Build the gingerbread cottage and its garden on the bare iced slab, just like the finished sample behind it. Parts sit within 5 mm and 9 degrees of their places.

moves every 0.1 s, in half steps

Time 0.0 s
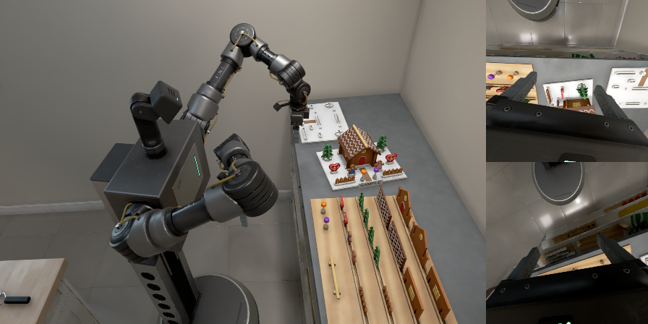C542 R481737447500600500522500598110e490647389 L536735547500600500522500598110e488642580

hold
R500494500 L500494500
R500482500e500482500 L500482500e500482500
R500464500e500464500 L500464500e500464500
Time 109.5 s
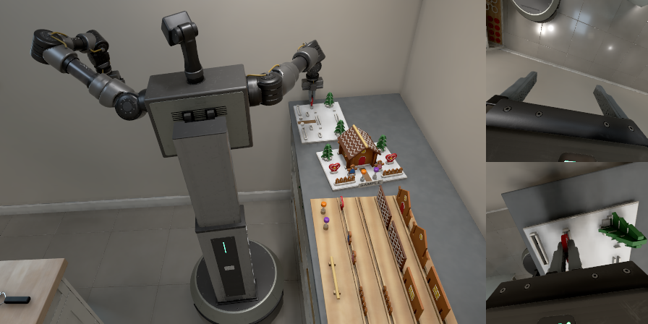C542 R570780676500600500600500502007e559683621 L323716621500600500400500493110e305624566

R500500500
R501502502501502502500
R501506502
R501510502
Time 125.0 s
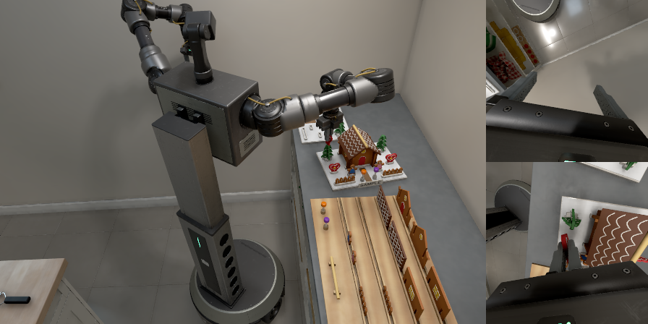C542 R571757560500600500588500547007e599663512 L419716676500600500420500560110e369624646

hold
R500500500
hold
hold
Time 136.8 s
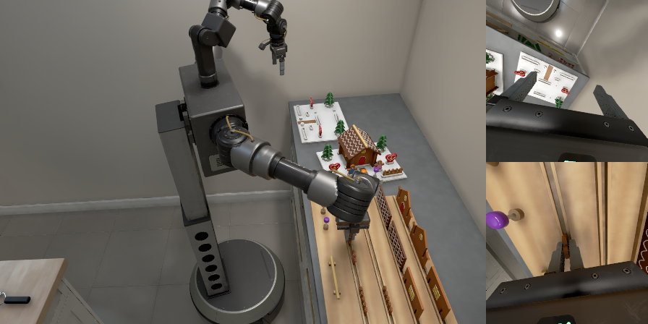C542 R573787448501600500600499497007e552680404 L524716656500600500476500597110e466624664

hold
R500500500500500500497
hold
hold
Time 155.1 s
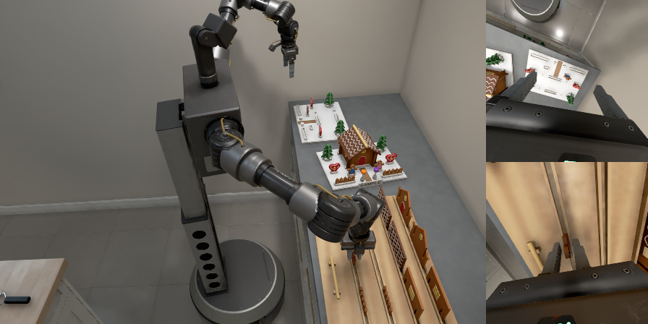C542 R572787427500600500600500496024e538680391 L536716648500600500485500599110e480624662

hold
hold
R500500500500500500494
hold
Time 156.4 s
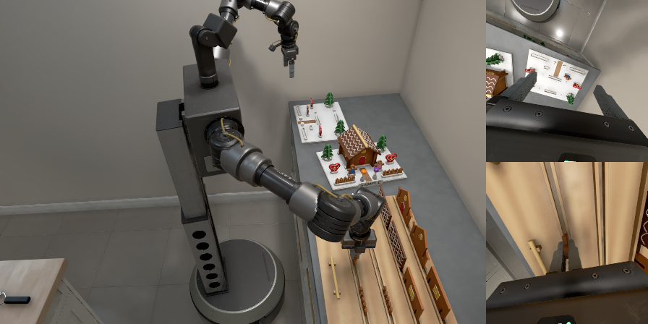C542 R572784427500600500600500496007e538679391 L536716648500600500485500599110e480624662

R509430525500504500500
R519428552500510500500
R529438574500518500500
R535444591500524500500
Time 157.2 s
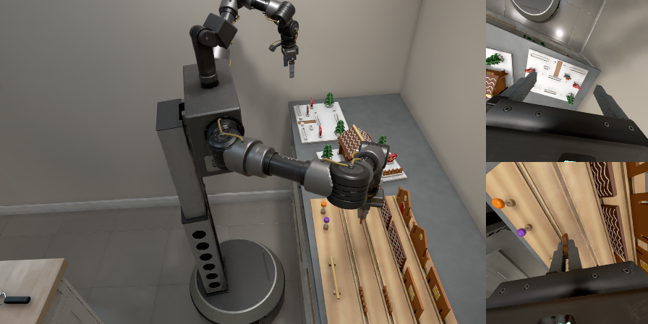C542 R583759454500600500596500471007e551667408 L536716648500600500485500599110e480624662

R532450582500520500500e537452579
R524462563500514500500e525466560
R517474544500508500500e515484538
R509488521
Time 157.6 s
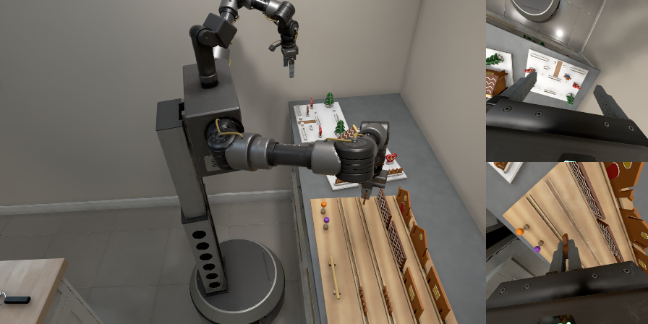C542 R588751468500600500592500461007e557660421 L536717648500600500486500599110e480624662

R503496505
R501500497502500499500
hold
hold
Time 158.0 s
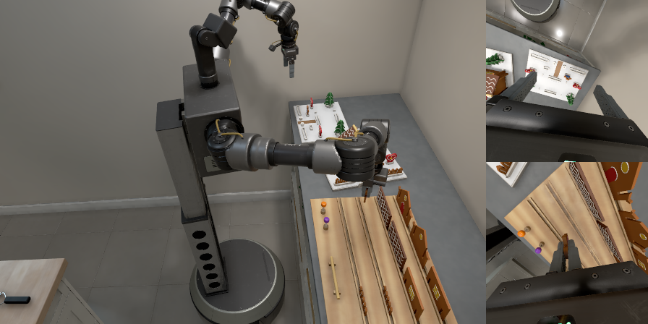C542 R589751468500600500592500461007e557660421 L536716648500600500486500599110e480624662

B500500502
B500500510
B500500522
R499498503 L497500502 B500500534
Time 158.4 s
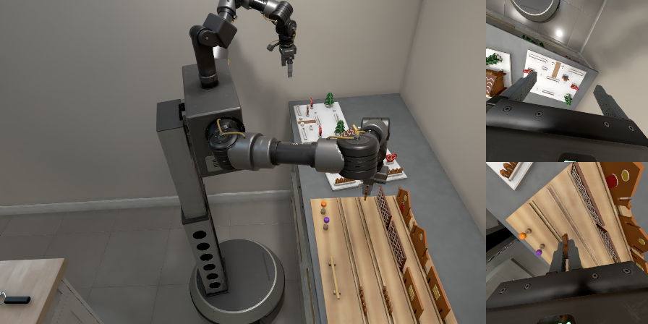C542 R590751473500600500593500464007e560660425 L533716650500600500483500598110e475624663

B500500545
R499498506 B500500554
B500500563
R499500503 L498500501 B500500571
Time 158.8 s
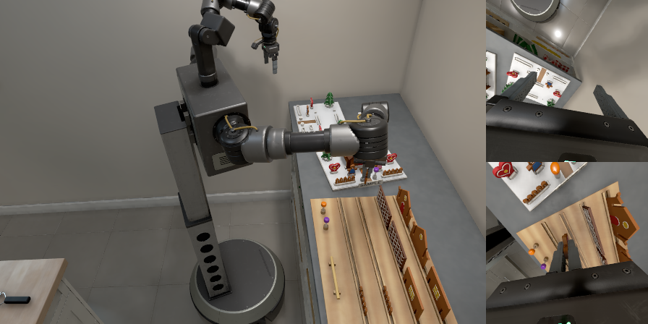C542 R596751496500600500598500478007e573660444 L511716663500600500468500595110e453624666

B500500575
B500500577
L497498499 B500500580
B500500580
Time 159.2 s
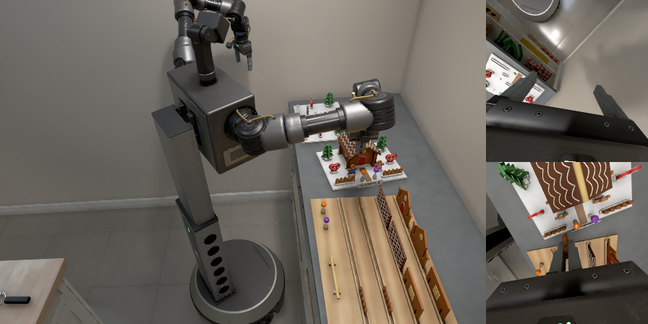C542 R597751532500600500600500501007e587660476 L477716674500600500447500585110e419624664

L497500499 B500500578
B500500575
B500500569
B500500563
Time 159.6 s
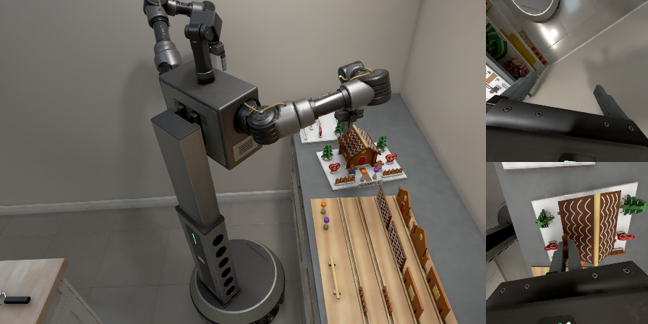C542 R590751565500600500597500523007e593660508 L441717678500600500430500571110e387624655

L502498499 B500500554
L503498498 B500500544
R502500496 B500500534
B500500522
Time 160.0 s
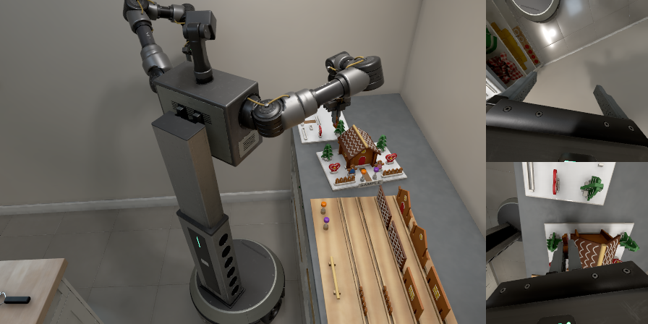C542 R582751585500600500593500536007e593660529 L420716676500600500421500561110e370624646

L504498500 B500500510
R502500496
L504500500
hold
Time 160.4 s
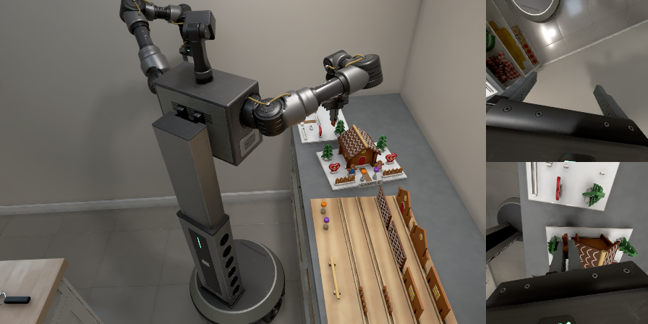C542 R582751586500600500593500538007e593660531 L418716675500600500420500559110e368624645

R500500500
hold
hold
hold
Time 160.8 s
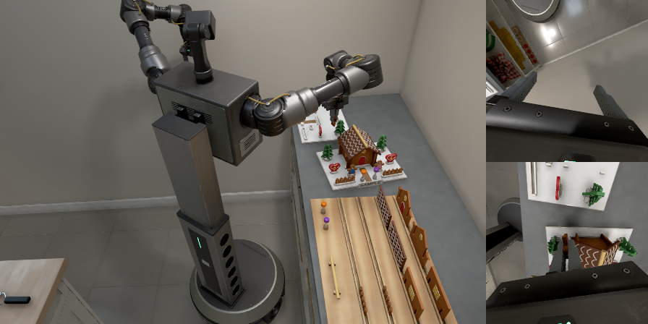C542 R582751586500600500593500538007e593660531 L418717676500600500420500559110e368624645

hold
R496506512500502500500
R487512528500504500500
R476520551500510500500
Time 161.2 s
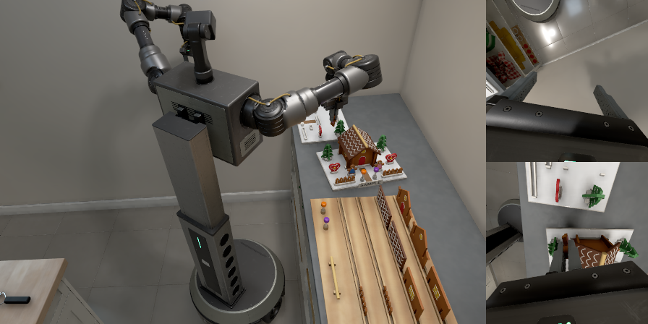C542 R581752589500600500593500536007e592661533 L418716675500600500420500559110e368624645

R468528568500516500500
R462536584500522500500
R460538593500526500500
R458538594500528500500
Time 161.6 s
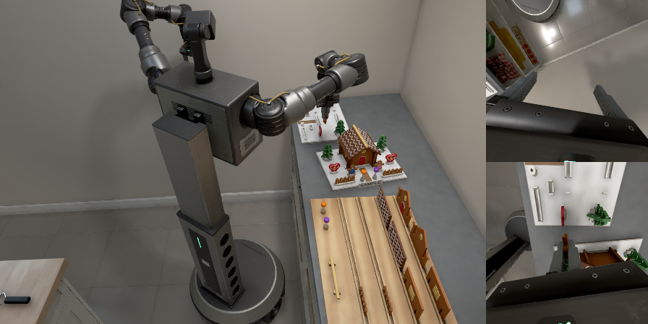C542 R574759604500600500597500523007e584667549 L418717676500600500420500559110e368624645

R458540594500528500500
R459544591502526499500
R463550583502522499500
R472558563502516499500
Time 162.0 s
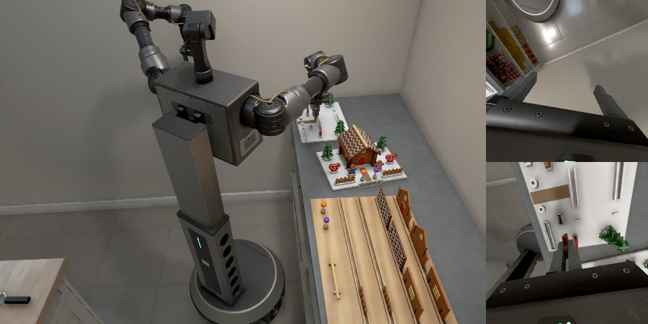C542 R566767622499600500600501505007e569675566 L418717676500600500420500559110e368624645

R481562541
R493556519
R499544506
R503526501
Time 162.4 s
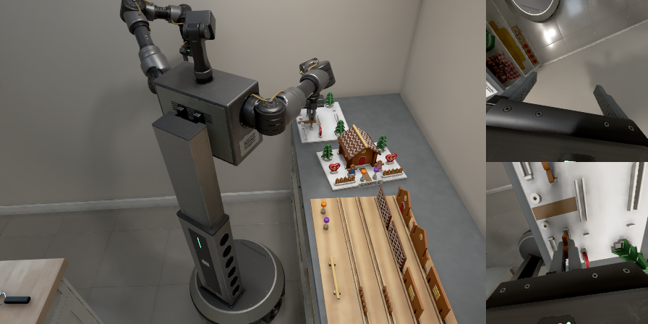C542 R563778628500600500600500502007e561684572 L418717676500600500420500559110e368624645

hold
R500500500
hold
hold
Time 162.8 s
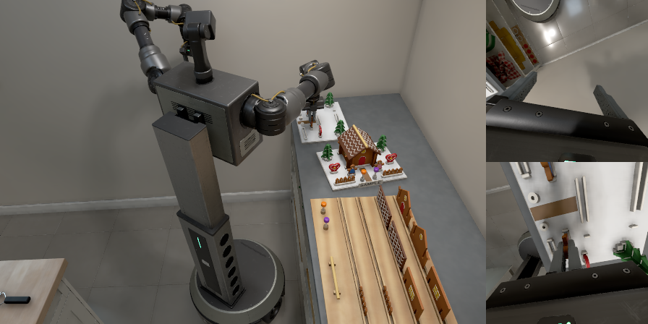C542 R563780628500600500600500502007e561685572 L418717676500600500420500559110e368624645

R500500500
R499504498
R497508499
R499510498
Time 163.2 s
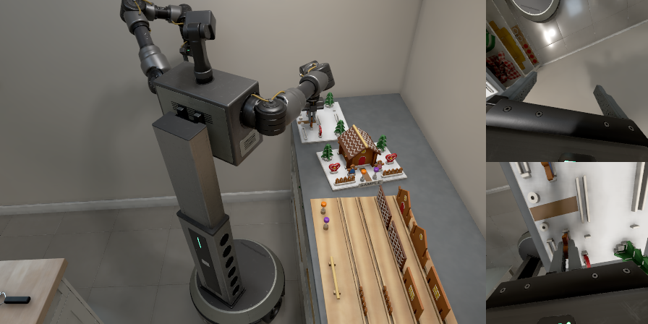C542 R563781628500600500600500502007e561685572 L418716675500600500420500559110e368624645

R500510500
R500510500
R500510500
R500510500
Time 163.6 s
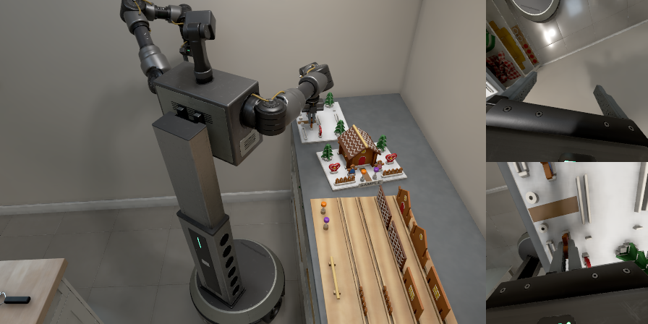C542 R563783628500600500600500502007e560687572 L418717676500600500420500559110e368624645

R500510500
R499508498
R500508500
R500510500
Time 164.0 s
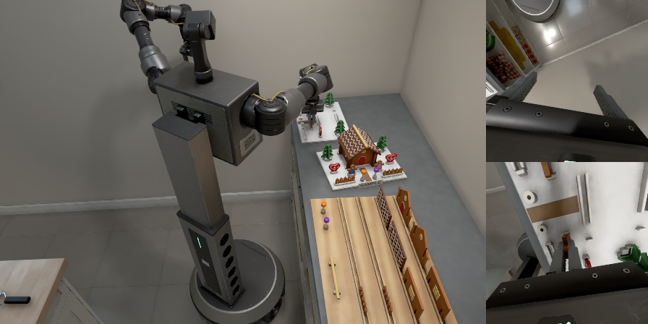C542 R563784628500600500600500502007e559688572 L418717676500600500420500559110e368624645

R500508500
hold
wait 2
R500502500500500500517
hold
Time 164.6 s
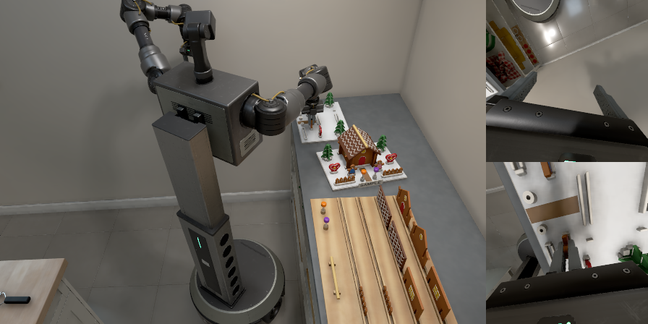C542 R563785628500600500600500502007e559689573 L418716675500600500420500559110e368624645

hold
hold
R500496500
R499482498
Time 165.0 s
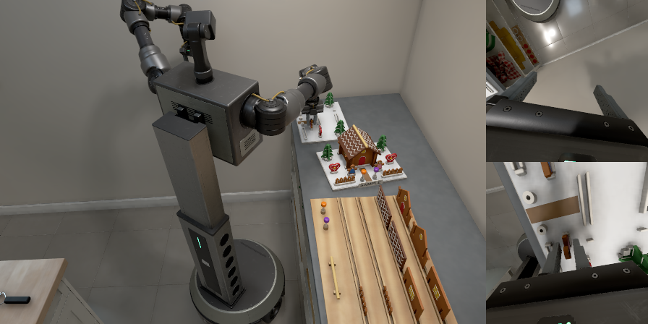C542 R563785628500600500600500502024e559689573 L418717676500600500420500559110e368624645

R501462497
R497438492
R494420483
R481428460498486501500
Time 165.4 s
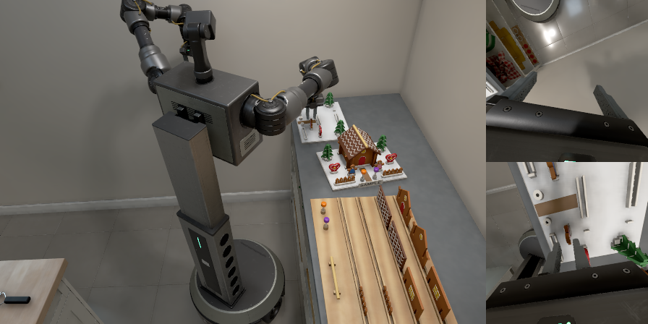C542 R562772626500600501600500503024e564681570 L418717676500600500420500559110e368624645

R468450432498470501514
R456474410498452501500
R450490397500440500500e558472443
R447500389500434500500e549478447
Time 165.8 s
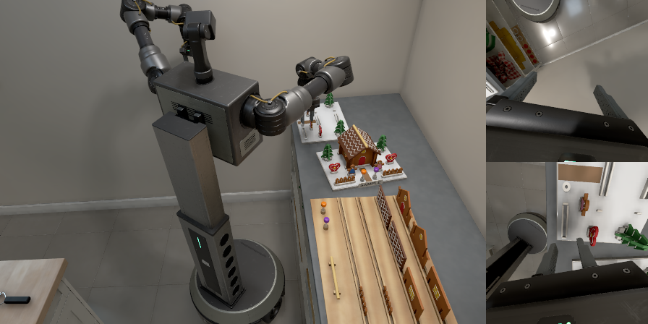C542 R553768608501600501593499536038e576673560 L418716675500600500420500559110e368624645

R446502387498432501500
R448502393498438501500
R452504405498448501500
R461502425498464501500
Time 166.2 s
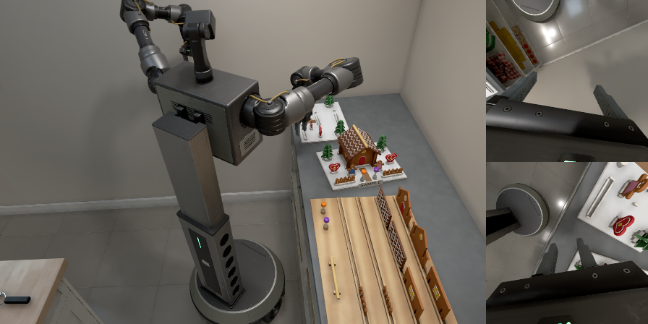C542 R544768588501600501572499569038e583671551 L418716675500600500420500559110e368623645

R472502446498478501500
R486502471498490501500
R495502489
hold
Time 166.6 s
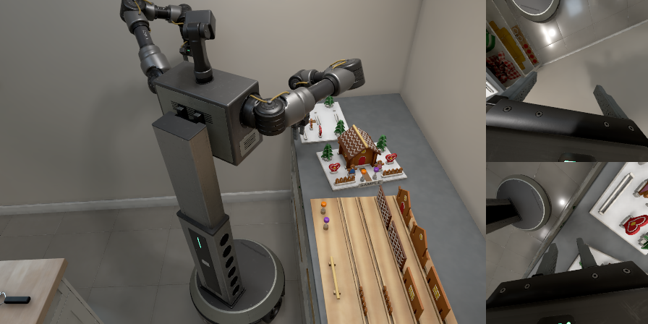C542 R541768583500600500567500574038e584672550 L418716675500600500420500559110e368623645

hold
B500500498
B500500491
B500500479
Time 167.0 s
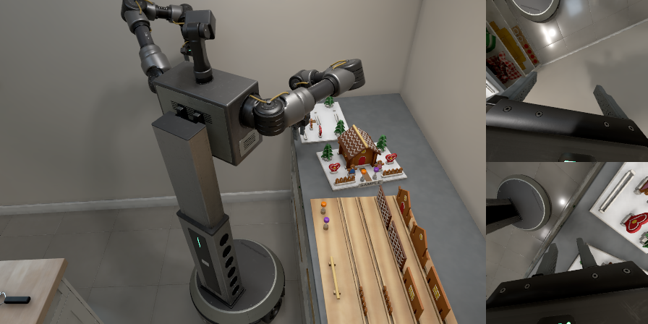C542 R542768581500600500569500573038e584672549 L420717676500600500421500561110e369623646

B500500468
R505500497 L506498498 B500500458
B500500449
B500500441
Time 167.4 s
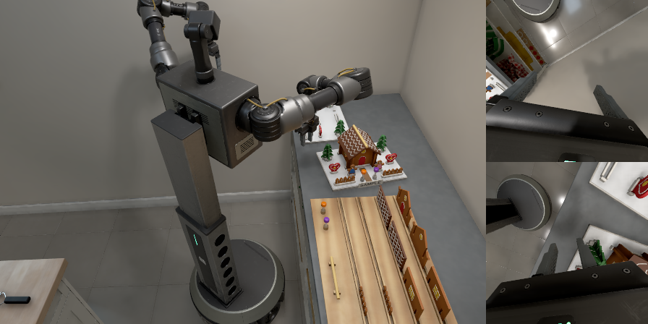C542 R550768568500600500578500563038e587672532 L441716678500600500429500571110e385623654

L502500499 B500500434
R499500498 L502500499 B500500427
B500500423
B500500420
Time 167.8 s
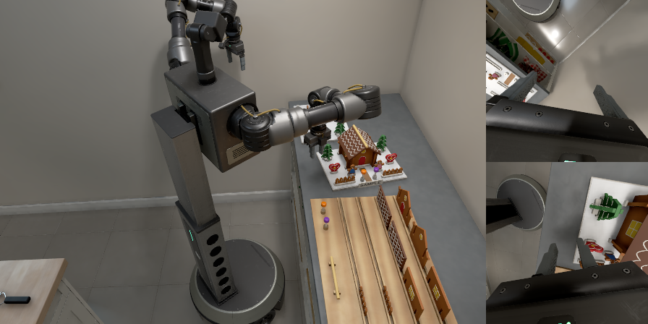C542 R557768544500600500590500545038e586672501 L476717675500600500446500584110e415623663

R501500497 B500500419
B500500419
B500500421
B500500423
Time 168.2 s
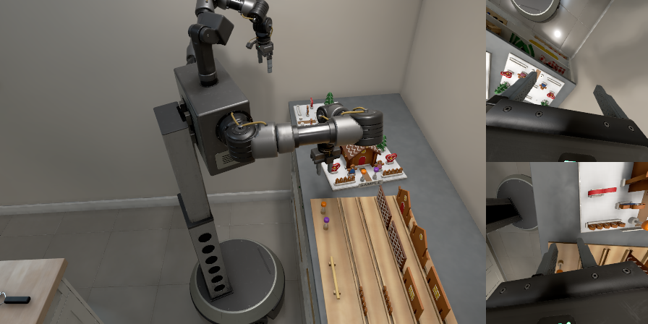C542 R560768516500600500598500522038e578672468 L512717662500600500468500595110e450623666

B500500428
B500500434
B500500441
B500500449
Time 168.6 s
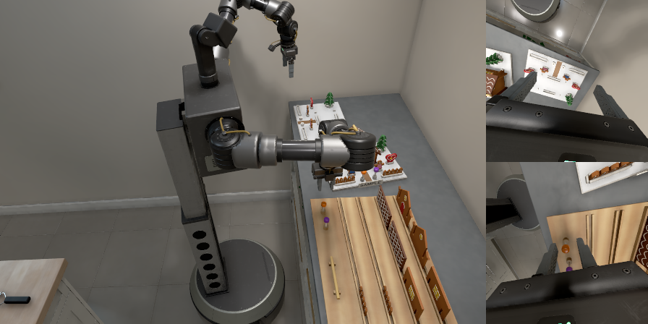C542 R557768494500600500600500503038e565672442 L538716647500600500486500599110e479623662

B500500460
R499500503 L497500502 B500500469
B500500479
L498500504
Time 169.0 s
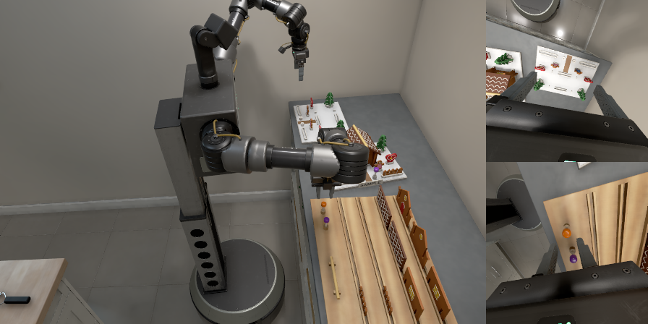C542 R555768484500600500600500495038e557672431 L548716639500600500495500600110e492623658

R499498503 L498500504
hold
hold
R500500500
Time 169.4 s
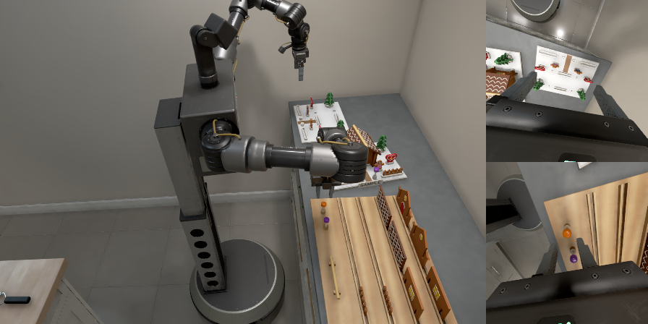C542 R555768485500600500600500495038e557672431 L547717639500600500494500600110e492623658

hold
hold
hold
hold
R499512503
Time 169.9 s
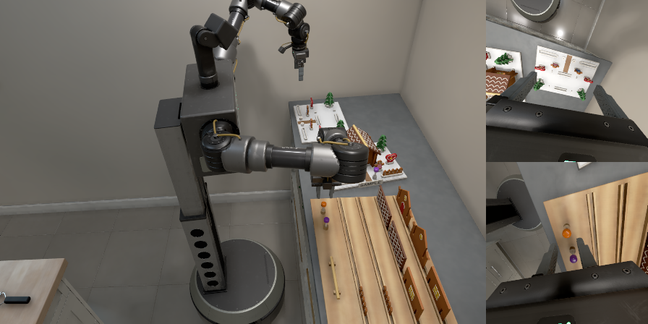C542 R555768485500600500600500495038e557672431 L547716639500600500494500600110e492623658

R500524504500498500500
R500532504
R500530504
R502518503
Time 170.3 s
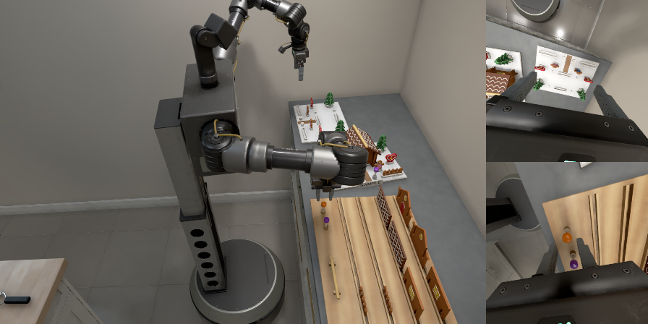C542 R555773486500600500600500496038e557676433 L547716639500600500494500600110e492623658

R499506503
hold
hold
hold
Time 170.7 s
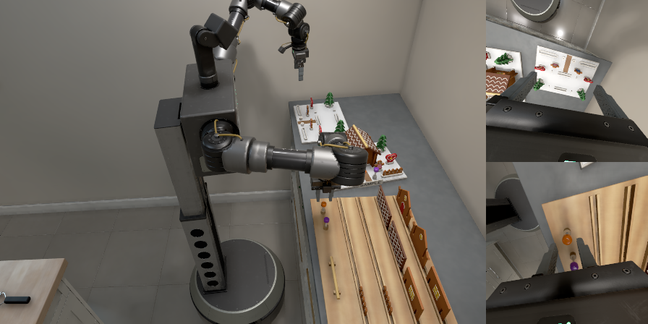C542 R555774486500600500600500496038e557677433 L547716639500600500494500600110e492623658

R501510497
R501524497
R501536497
R499542498499500498500
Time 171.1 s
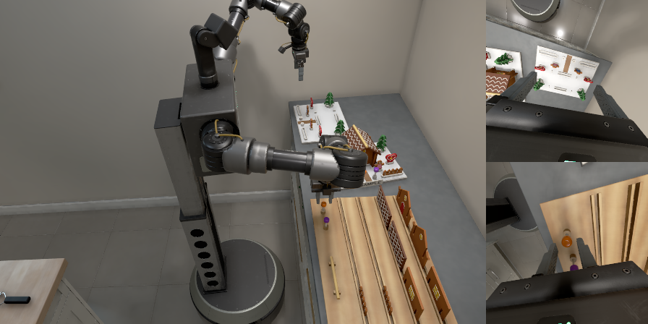C542 R555778486500600500600500496038e557680433 L547716639500600500494500600110e492623658

R499538498
R499528498
R500514500
hold
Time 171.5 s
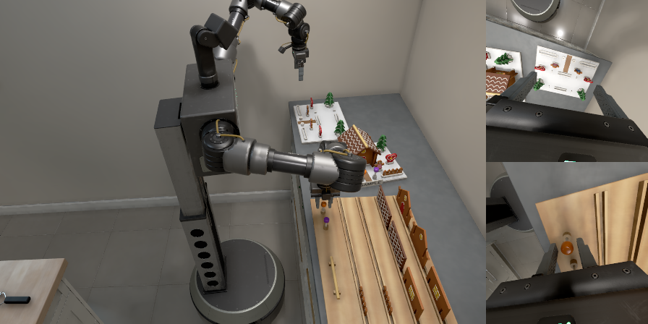C542 R555784486500600499600500496038e557684434 L547717639500600500494500600110e492623658

hold
R500500500500500500462
hold
hold
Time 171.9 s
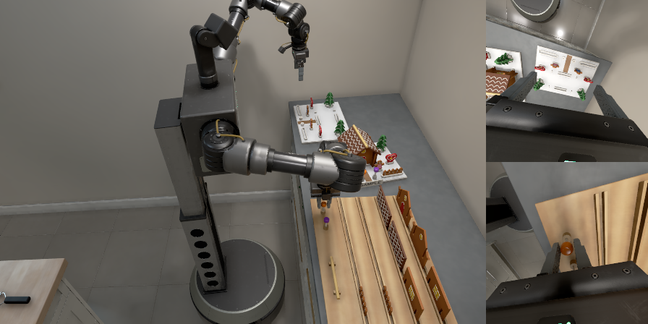C542 R555784486500600499600499496022e557684434 L547716639500600500494500600110e492623658

hold
hold
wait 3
R500486500
R500472500
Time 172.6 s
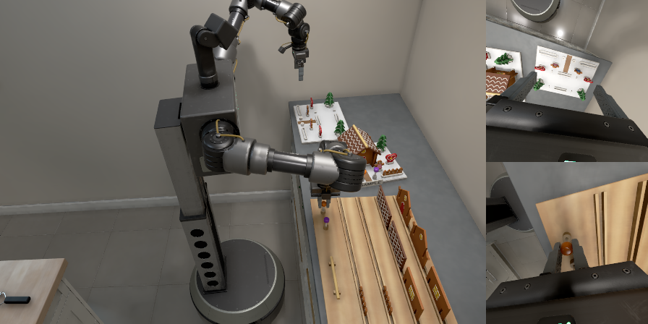C542 R555783486501600499600499496021e557684434 L547717639500600500494500600110e492623658

R500452500
R499444498
R499448498
R497460499
